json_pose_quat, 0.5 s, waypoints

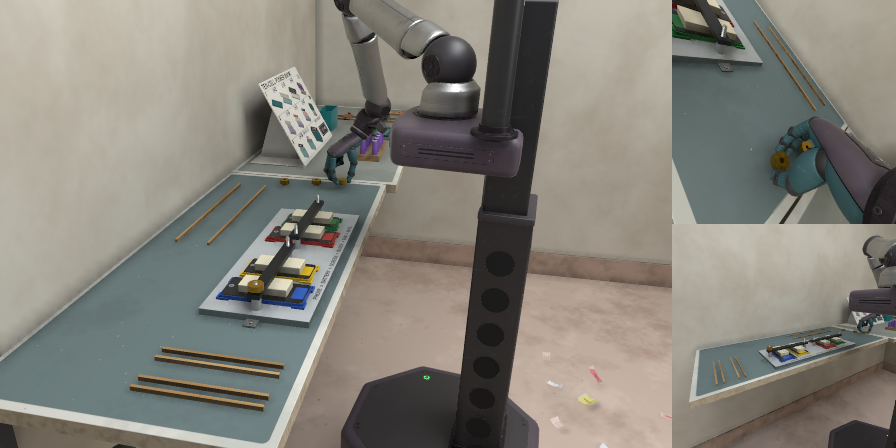R 390 -268 29, 0 0 -100, 79 61 0, 22, tips 15 26 125, 24 63 125, 7 62 125, -10 41 57, -22 40 52. Base. Camera -135 1280 573, 30 -87 -39, -94 -33 1
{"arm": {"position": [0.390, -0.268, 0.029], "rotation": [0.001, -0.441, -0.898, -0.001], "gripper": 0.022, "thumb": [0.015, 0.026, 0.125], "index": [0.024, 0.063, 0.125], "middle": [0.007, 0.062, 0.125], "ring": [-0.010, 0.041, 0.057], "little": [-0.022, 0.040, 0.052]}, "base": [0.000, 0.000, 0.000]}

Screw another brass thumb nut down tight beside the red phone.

{"arm": {"position": [0.378, -0.168, 0.100], "rotation": [0.000, -0.447, -0.895, -0.002], "gripper": 0.008, "thumb": [0.016, 0.038, 0.122], "index": [0.023, 0.058, 0.124], "middle": [0.006, 0.058, 0.124], "ring": [-0.010, 0.043, 0.056], "little": [-0.021, 0.040, 0.052]}}
